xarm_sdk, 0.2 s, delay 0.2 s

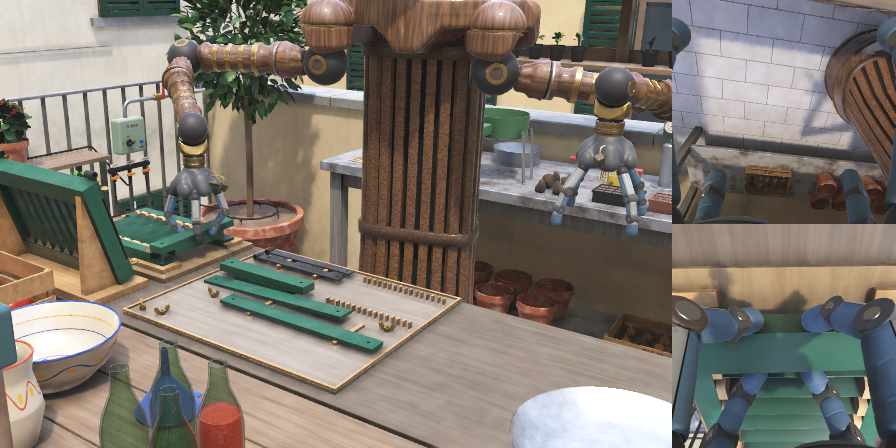R 433 -472 83, 0 0 -100, 50 -86 0, 60, tips 0 -39 178, 37 -2 178, -2 41 178, -41 3 177. L 395 549 245, 0 0 -100, 63 -77 0, 195, tips 0 110 179, 110 0 179, 0 -110 179, -110 0 179. Base. Camera 2085 582 728, -89 -35 -31, -37 93 1
right.set_servo_cartesian([433.4, -472.1, 83.3, -180.0, 0.2, 30.3])
right.set_gripper_position(261)
right.move_thumb(0.0, -38.9, 177.7)
right.move_index(37.4, -2.3, 177.8)
right.move_middle(-2.4, 40.7, 177.7)
right.move_ring(-40.6, 3.1, 177.3)
left.set_servo_cartesian([394.8, 548.7, 244.5, -179.8, 0.0, 39.4])
left.set_gripper_position(850)
left.move_thumb(0.0, 109.7, 178.8)
left.move_index(109.8, 0.0, 178.8)
left.move_middle(0.0, -109.7, 178.8)
left.move_ring(-109.8, 0.0, 178.8)
base.move(0.0, 0.0, 0.0)

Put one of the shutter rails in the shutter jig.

right.set_servo_cartesian([436.7, -470.9, 72.3, -181.3, 2.9, 30.3])
right.set_gripper_position(196)
right.move_thumb(0.0, -26.7, 172.8)
right.move_index(22.2, 10.5, 171.4)
right.move_middle(11.2, 24.6, 170.6)
right.move_ring(-25.6, -11.2, 171.3)
left.set_servo_cartesian([395.4, 548.8, 244.2, -179.8, 0.1, 39.4])
